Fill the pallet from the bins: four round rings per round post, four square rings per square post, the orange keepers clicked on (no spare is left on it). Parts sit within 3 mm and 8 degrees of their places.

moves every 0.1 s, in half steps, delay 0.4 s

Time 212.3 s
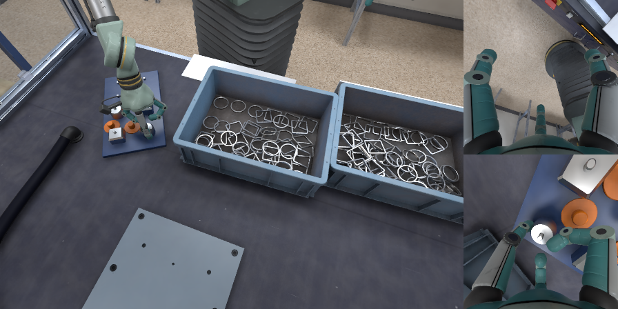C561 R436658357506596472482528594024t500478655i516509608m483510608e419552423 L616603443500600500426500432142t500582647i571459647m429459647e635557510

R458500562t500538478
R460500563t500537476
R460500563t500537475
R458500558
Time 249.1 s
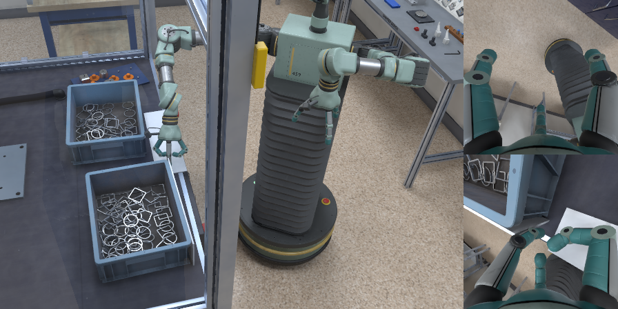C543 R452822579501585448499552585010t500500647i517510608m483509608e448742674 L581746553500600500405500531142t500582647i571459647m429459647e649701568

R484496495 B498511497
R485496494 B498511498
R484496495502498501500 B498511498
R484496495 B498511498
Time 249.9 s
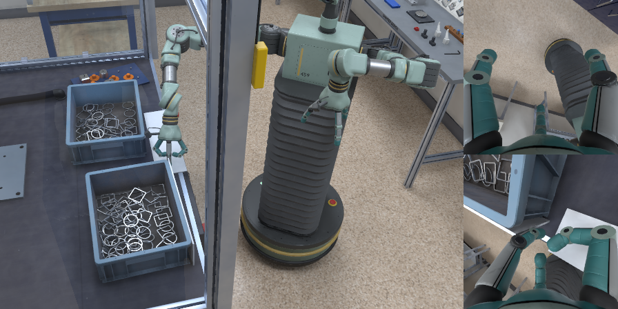C543 R452822579500585448499552585010t500500647i517510608m483509608e457742674 L588746552500600500405500532142t500582647i571459647m429459647e657701566

R485498494500498500500 B498511497
R485496494t500494503 B498511498
R485496494 B498511498
R485496494 B498510498
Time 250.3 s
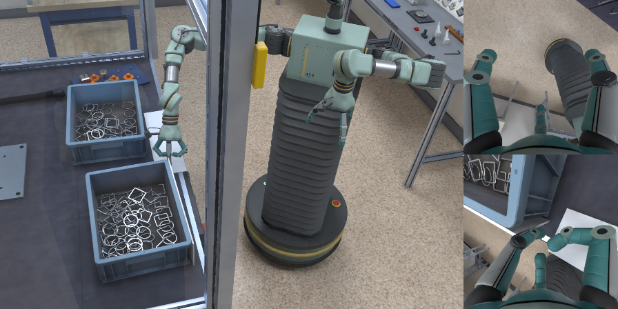C543 R452822579500585448499552585010t500500646i517510608m483509608e462743674 L593746551500600500406500533142t500582647i571459647m429459647e661701565

R485496494 B498510498
R485496494500498500500 B498510498
R485496494 B498510498
R485496494 B498510498
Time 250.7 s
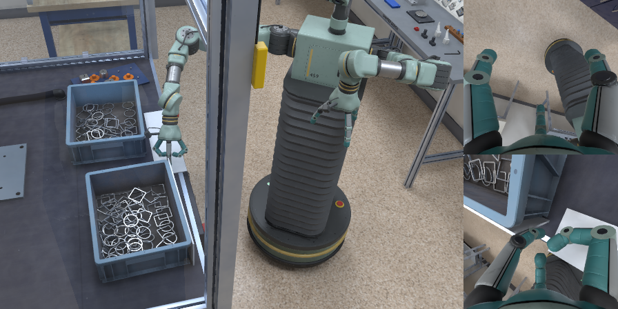C543 R452822579500585448499552585010t500500647i517510608m483509608e466744673 L596746551500600500406500534142t500582647i571459647m429459647e664701564

R486496492 B498510498
R488496493502498501500 B498509498
R488496493 B498508498
R489496494500498500500 B499508498
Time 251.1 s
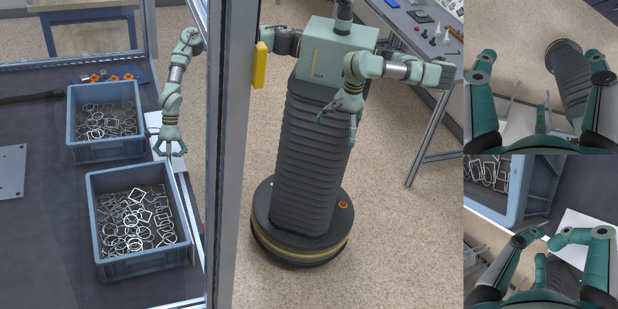C543 R452822579500585448499552585010t500500647i517510608m483509608e471744672 L599746550500600500406500534142t500582647i571459647m429459647e668701563

R489496494 B499508498
R490496493 B499507499
R492496494 B498506499
R495496494t500494502 B499506499
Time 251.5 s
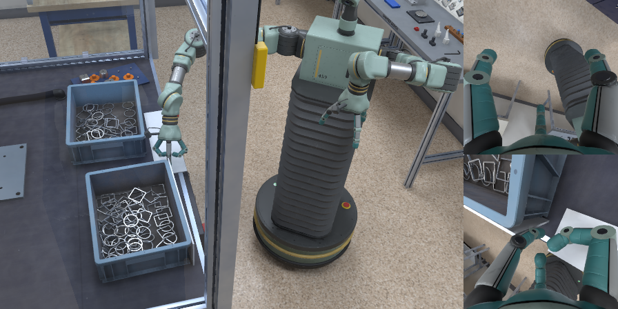C543 R452822579500586448499552586010t500500647i517510608m483509608e474745671 L603746550500600500406500535142t500582647i571459647m429459647e671701562

R496496495 B499506499
R496496495 B499505499
R498496493500498500500 B499504499
R499496494 B499504499
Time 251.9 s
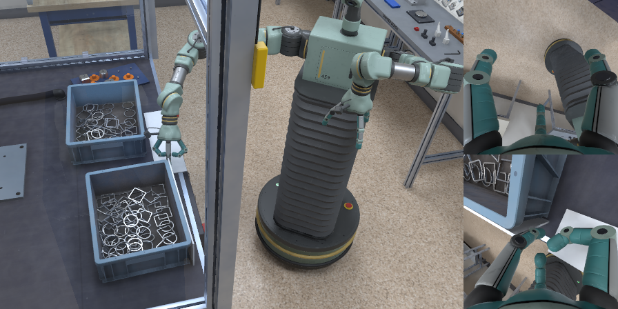C543 R451822579500585448499552585010t500500647i517510608m483509608e477746670 L605746549500600500406500535142t500582647i571459647m429459647e674701562

hold
R502496494 B500502499
B500502500
hold
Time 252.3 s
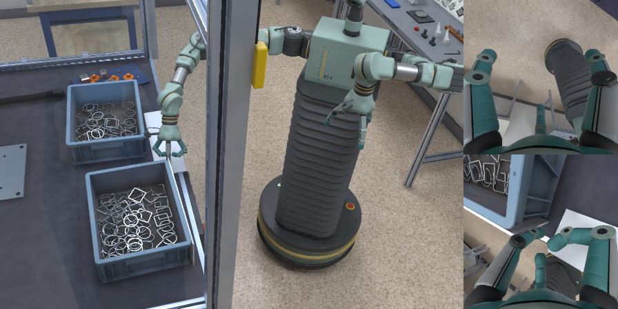C543 R451822579500585448499552585010t500500646i517510608m483509608e479746670 L607746549500600500406500535142t500582647i571459647m429459647e675701561

R506496495
R504496495t500496502 B499502499
R494498501t500503499 B499505498
R489496502t500503499 B498508498
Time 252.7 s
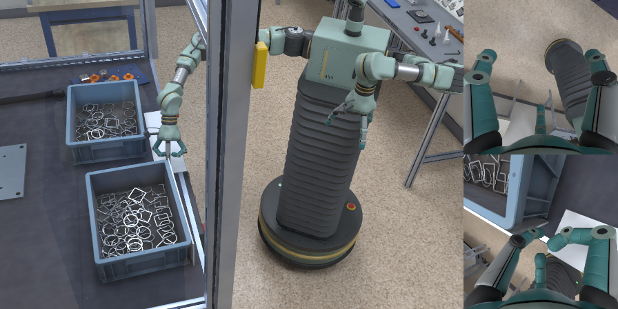C543 R451822579500585448499552585010t500500646i517510608m483509608e480746670 L607746549500600500406500535142t500582647i571459647m429459647e676701561

R487494500500498500500t500504498 B498510498
R486494499 B498512497
R484496498t500502499 B498511497
R487498498 B498509498
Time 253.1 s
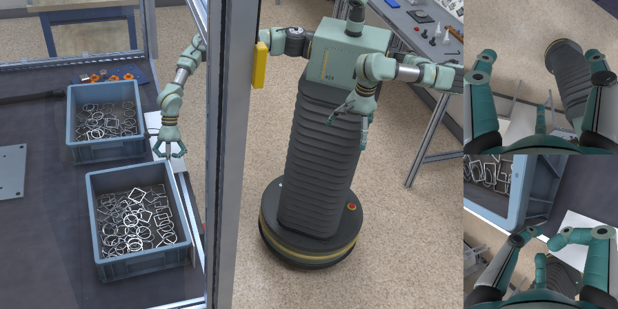C543 R451822578500585448499552585012t500497648i517510608m483509608e482747668 L608746549500600500407500536142t500582647i571459647m429459647e678701560

B499505499
R495498504
hold
hold
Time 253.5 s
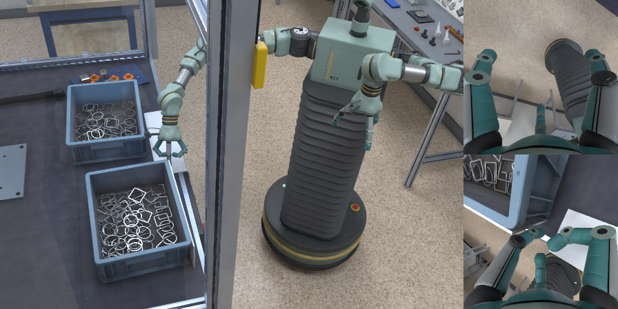C543 R452821578501585448499552585010t500500647i517510608m483509608e487748666 L613746548500600500407500536142t500582647i571459647m429459647e681701559

hold
hold
hold
hold
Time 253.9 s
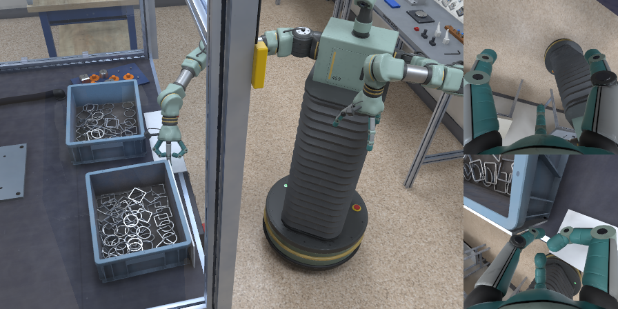C543 R451822578501585448499552585010t500500646i517510608m483509608e488748666 L613746548500600500407500536142t500582647i571459647m429459647e681701559

hold
hold
R509514502497502500500
R513530502494502501500
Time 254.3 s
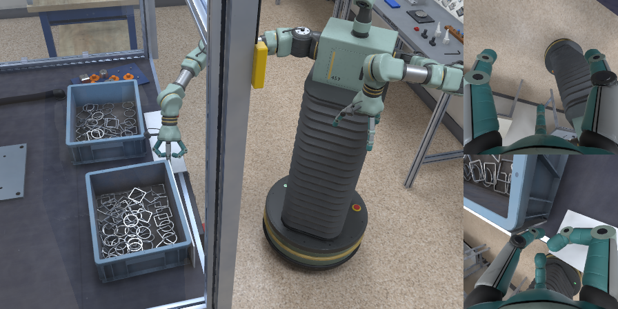C543 R452822578500585448499552585010t500500646i517510608m483509608e488748666 L613746548500600500407500536142t500582647i571459647m429459647e682701559

R513544502
R509542502
R506544502
R504540501
